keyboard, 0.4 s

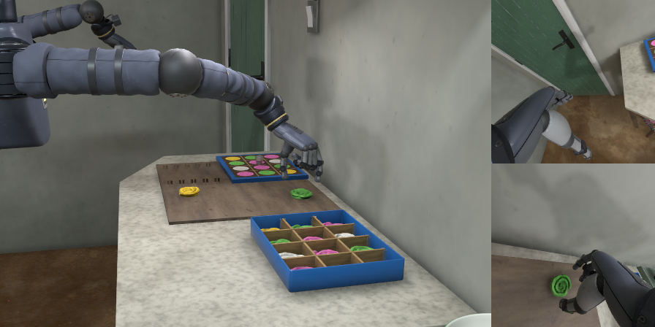R 135 374 1378, 0 100 0, 95 0 -31, 44, tips 15 7 125, 15 88 125, 6 44 74, -10 40 66, -22 39 60. L -390 171 1908, 0 100 0, -68 0 -73, 96, tips 15 12 123, 21 -106 124, 4 -106 125, -13 -107 122, -28 -104 102. Base. Camera 436, 0 24 97, 100 0 0

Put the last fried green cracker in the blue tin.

R> f32 e1 x1
